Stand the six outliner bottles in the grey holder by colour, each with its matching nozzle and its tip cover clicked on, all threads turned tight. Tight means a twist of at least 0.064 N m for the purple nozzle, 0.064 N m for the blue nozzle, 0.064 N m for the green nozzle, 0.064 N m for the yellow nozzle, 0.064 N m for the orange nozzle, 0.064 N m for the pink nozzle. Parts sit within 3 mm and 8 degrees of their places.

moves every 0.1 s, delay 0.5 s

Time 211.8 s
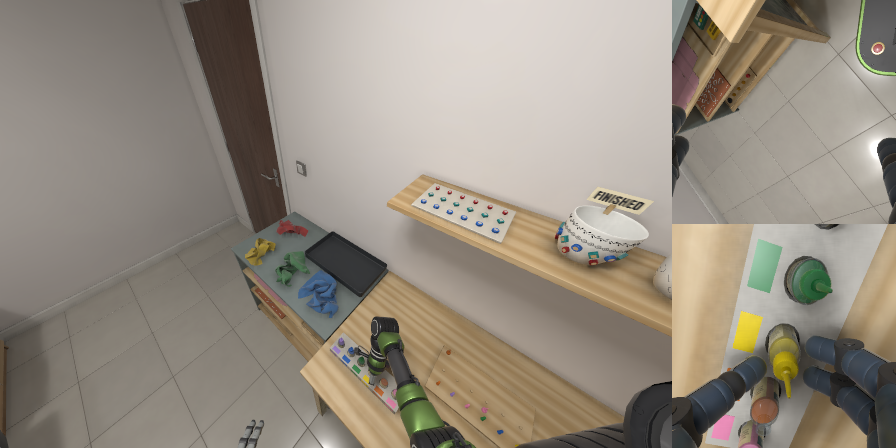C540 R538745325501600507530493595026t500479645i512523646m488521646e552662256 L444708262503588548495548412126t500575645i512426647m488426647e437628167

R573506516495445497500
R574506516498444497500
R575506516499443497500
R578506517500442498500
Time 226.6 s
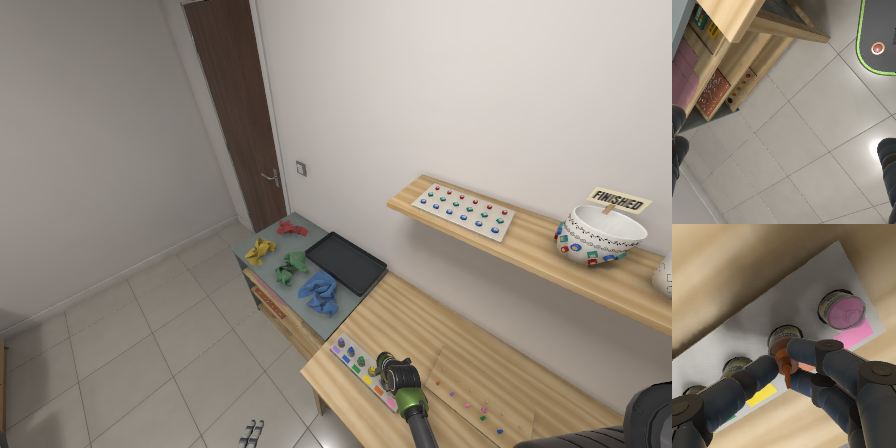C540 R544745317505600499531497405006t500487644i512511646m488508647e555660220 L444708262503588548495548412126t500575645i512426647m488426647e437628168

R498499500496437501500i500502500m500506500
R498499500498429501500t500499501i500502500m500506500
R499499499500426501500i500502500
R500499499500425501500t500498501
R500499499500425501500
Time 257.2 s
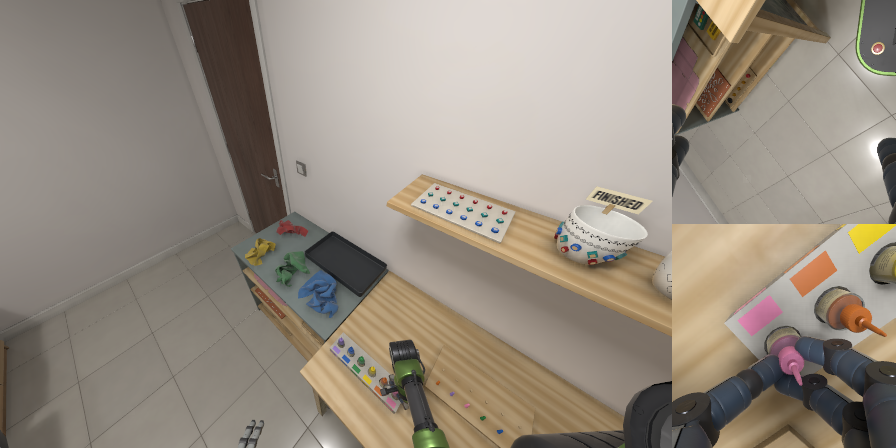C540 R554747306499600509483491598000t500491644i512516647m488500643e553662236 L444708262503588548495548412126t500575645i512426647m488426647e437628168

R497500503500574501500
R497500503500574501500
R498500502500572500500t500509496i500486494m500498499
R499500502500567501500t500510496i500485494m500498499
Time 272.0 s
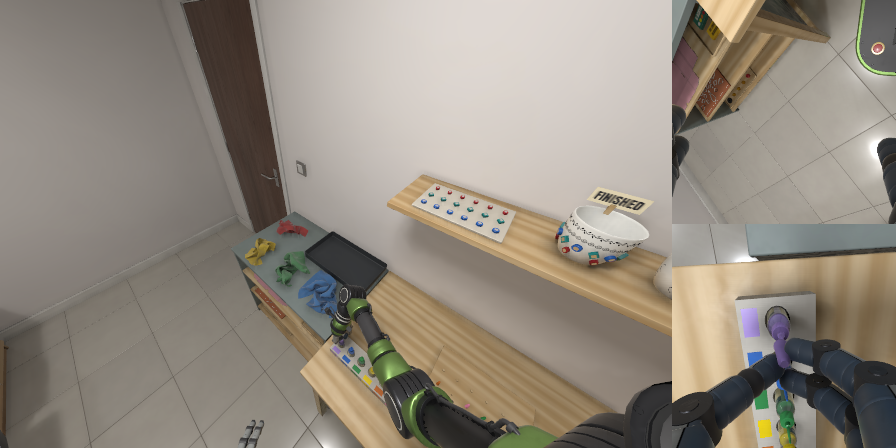C540 R506733351506600507565491575000t500492645i512509646m488504645e540654281 L444708262503588548495548412126t500575645i512426647m488426647e437628167

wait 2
R501501500t500506498m500498499
R502503500499500500500t500509496i500489495m500496498
R502507500
R501510500t500509496i500488495m500496498
R501513499
R500512499
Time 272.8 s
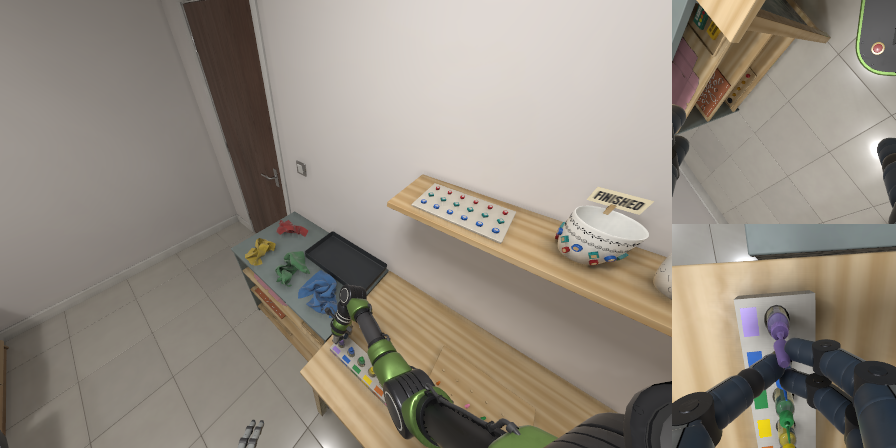C540 R506734350506600507565491575000t500492645i512509646m488504645e540654281 L444708262503588548495548412126t500575645i512426647m488426647e437628167

R500510499
R500506499
hold
hold
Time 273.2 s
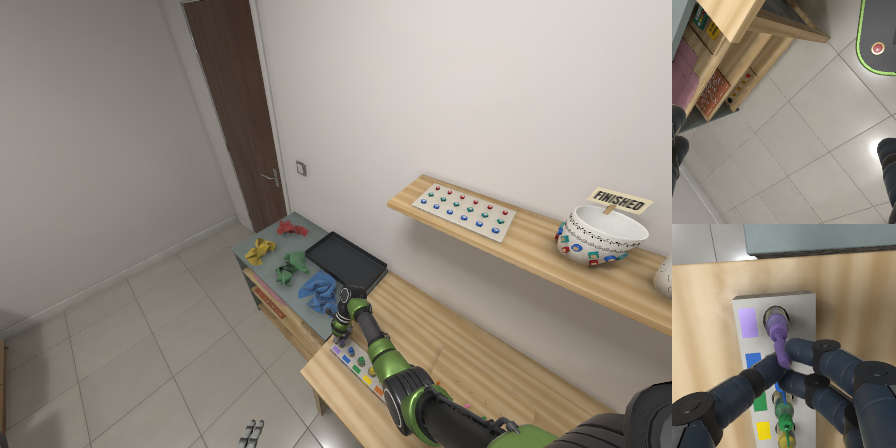C540 R506735351506600506565491575000t500493645i512509646m488502644e540653282 L444708262503588548495548412126t500575645i512426647m488426647e437628167

hold
hold
R500507500
R500513500
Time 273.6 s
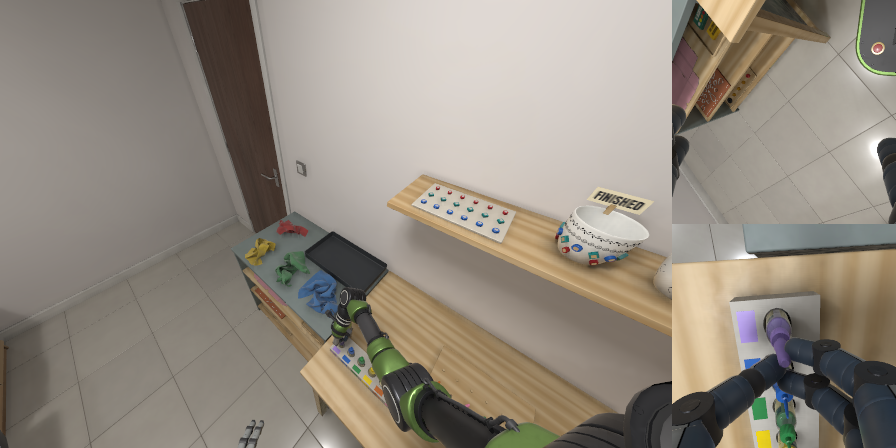C540 R506739351506600506565491575000t500493645i512509646m488502644e540652284 L444708262503588548495548412126t500575645i512426647m488426647e437628167

R500513500
R501511498
hold
hold
hold
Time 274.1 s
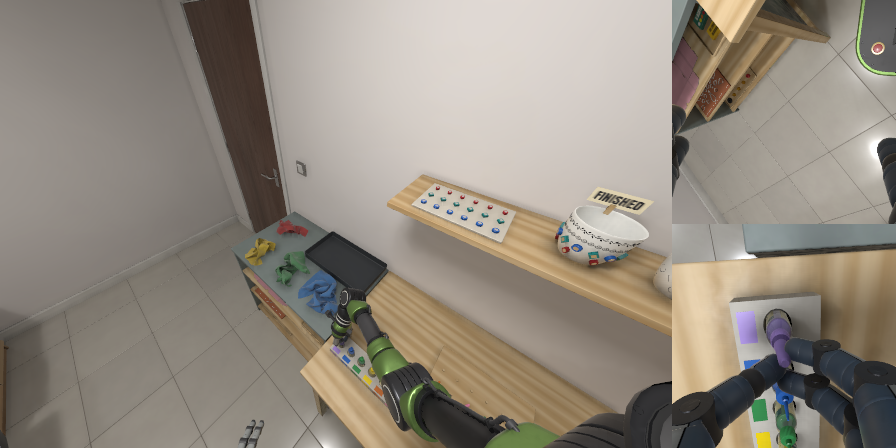C540 R506740351506600506565491575000t500493645i512509646m488502644e539652284 L444708262503588548495548412126t500575645i512426647m488426647e437628167

R501505499t500510496i500490497
R501507499
hold
hold
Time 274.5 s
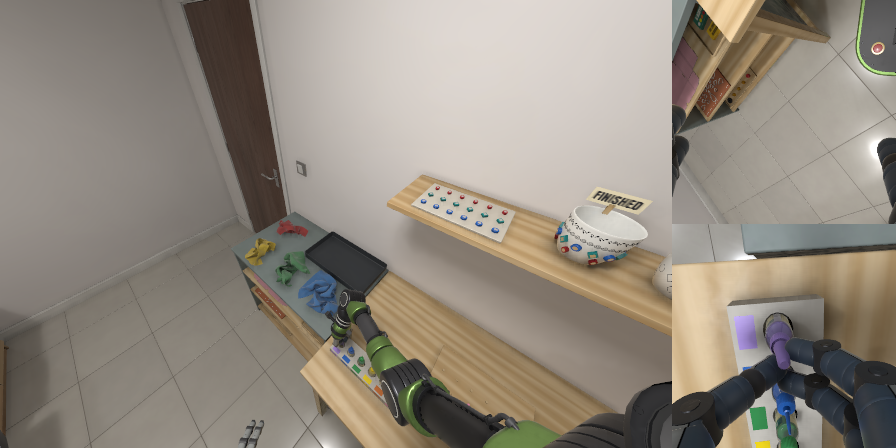C540 R506742351506600506565491575000t500493644i512509646m488502644e539651286 L444708262503588548495548412126t500575645i512426647m488426647e437628168

hold
hold
Rt500506497i500490496m500498499
R501503499t500499499i500497498m500504500
R501502499t500491502i500503500m500511502
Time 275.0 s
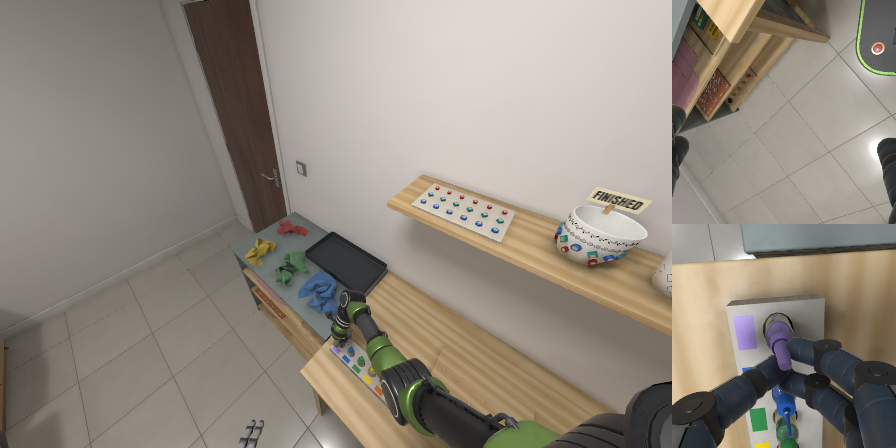C540 R506743351506600507565491575000t500495644i512510647m488502644e539651286 L444708262503588548495548413126t500575645i512426647m488426647e437628168

R501501499t500488502i500506500m500512502
R500500500t500487503i500506500m500510502
R501497499i500504500
R504485498t500497500
R512475493
R530470484500502500500t500501500
R549471473501503500500
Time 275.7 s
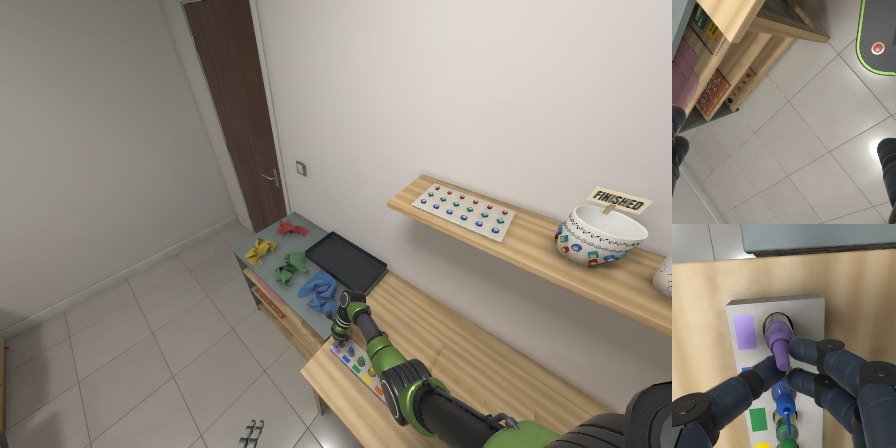C540 R506743351506600506565491575009t500487644i512514646m488513646e539651286 L444708262503588548495548412126t500575645i512426647m488426647e437628167

R567480464501505500500
R577491458500506500500
R582501455500507500500
R583507454500508499500
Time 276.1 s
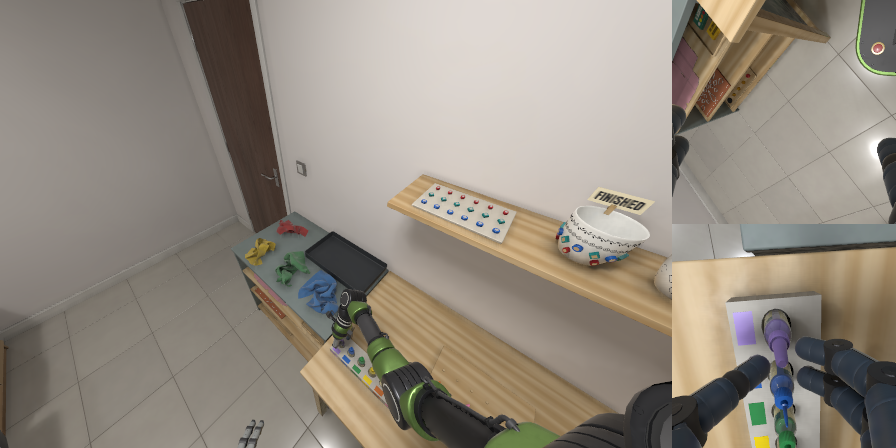C540 R507740350506600506565491575017t500482645i512516646m488516647e540653283 L444708261503588548495548412126t500575645i512426647m488426647e437628167

R584510454500508499500
R583512454500509499500
R583512454500509499500
R583513454500510499500
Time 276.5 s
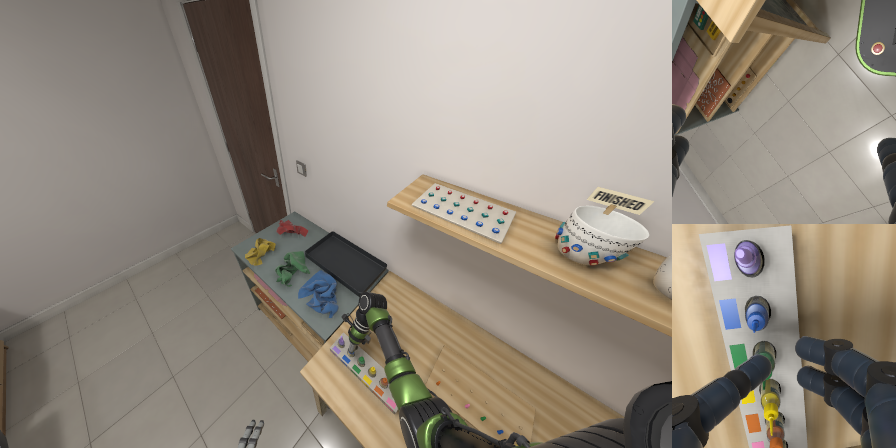C540 R528733340506600507569491572017t500483646i512516646m488516647e550660263 L444708262503588548495548412126t500575645i512426647m488426647e437628167

R584513454499510499500
R584513454499510499500
R583513455499509499500
R583513454499509498500
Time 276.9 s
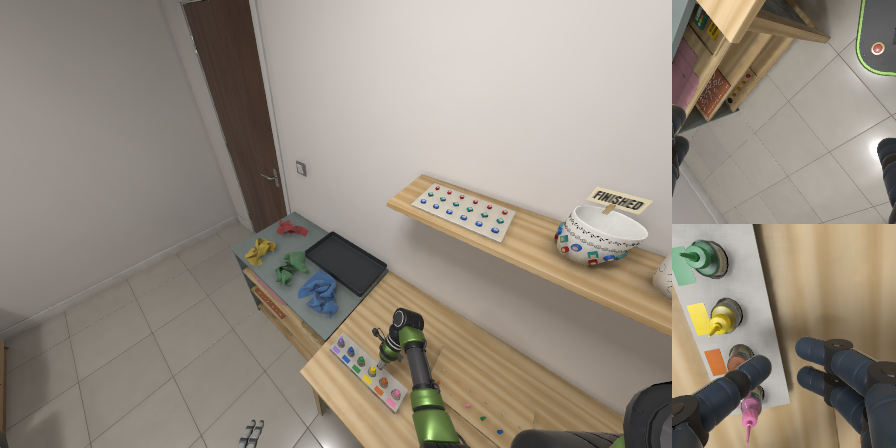C540 R551735327506600507574491566017t500483646i512516646m488516647e553662251 L444708262503588548495548412126t500575645i512426647m488426647e437628168

R583513455499509498500
R583513454499509498500
R584513455499508499500
R583513455499508499500
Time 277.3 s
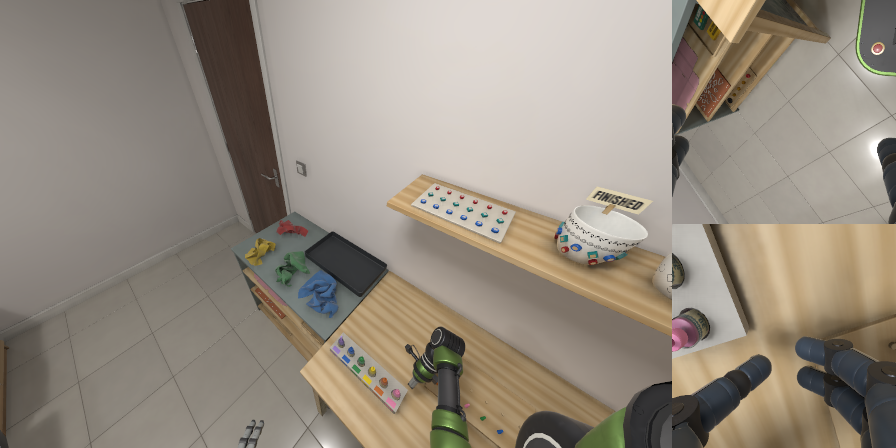C540 R580740312506600506582491557017t500483646i512516646m488516647e553663244 L444708262503588548495548412126t500575645i512426647m488426647e437628168

R581513456499507499500
R575513459499506499500
R561512466499504499500
R546510474500503499500
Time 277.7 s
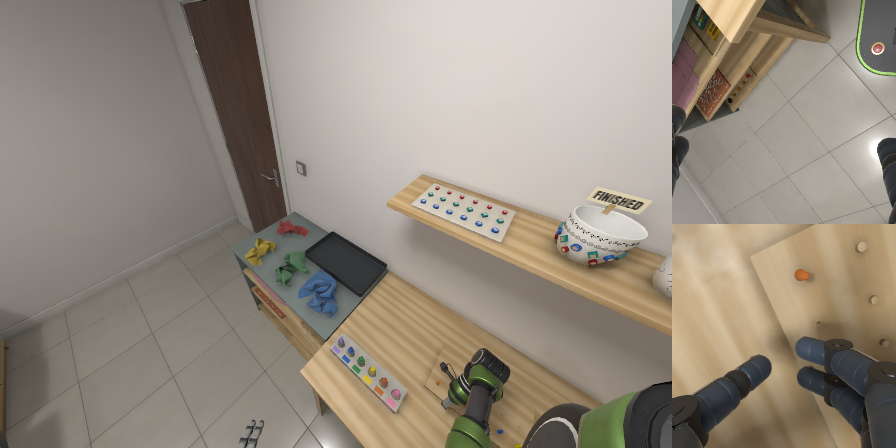C540 R603743299507600505586491550017t500483646i512516646m488516647e556662247 L444708262503588548495548412126t500575645i512426647m488426647e437628168

R528507484
hold
hold
hold
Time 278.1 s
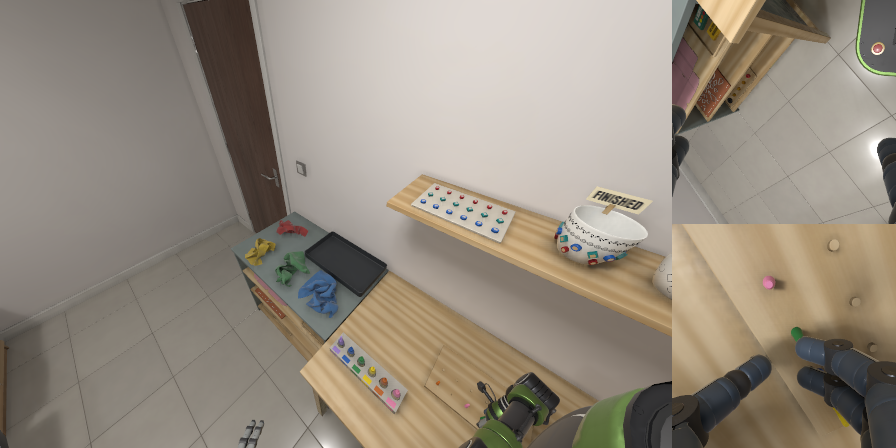C540 R628748286508600504590491543017t500483646i512516646m488516647e568661252 L444708262503588548495548412126t500575645i512426647m488426647e437628168

R500499499
hold
R500500499
R499506500
